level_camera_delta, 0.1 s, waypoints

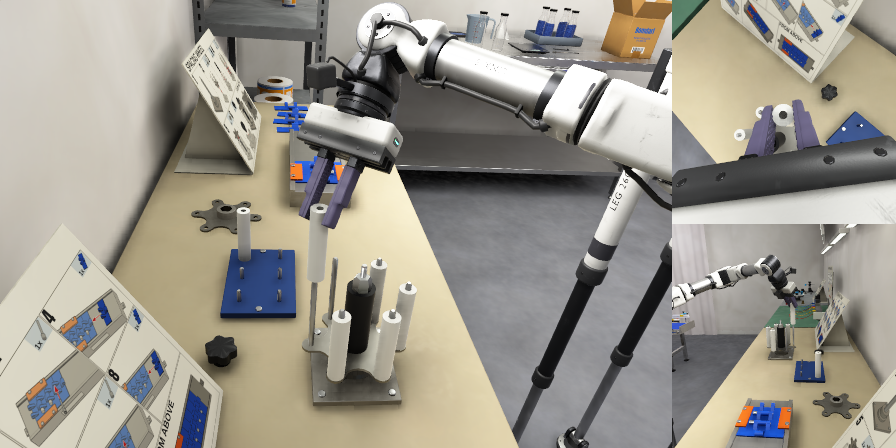R 2 289 496, -31 80 -51, -86 -1 51, 21. Camera 546, 4 52 85, 100 -7 0

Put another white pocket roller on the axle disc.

R498510498500500500479
